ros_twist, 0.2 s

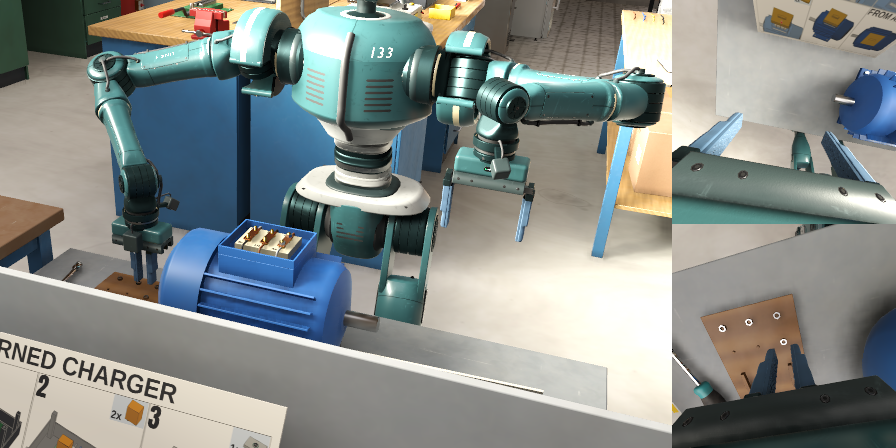R 347 -339 64, -1 -1 -100, 1 100 -1, 20. L 378 316 325, 0 -1 -100, 0 -100 1, 110. Base. Camera 1507 409 850, -86 -26 -44, -31 95 5

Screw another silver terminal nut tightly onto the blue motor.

right_twist: {linear: {x: 0.002, y: 0.001, z: -0.077}, angular: {x: 0.00, y: 0.00, z: 0.00}}
right_gripper: {position: 0.020}
left_twist: {linear: {x: 0.000, y: 0.000, z: 0.000}, angular: {x: 0.00, y: 0.00, z: 0.00}}
left_gripper: {position: 0.110}
cmd_vel: {linear: {x: 0.000, y: 0.000}, angular: {z: 0.00}}
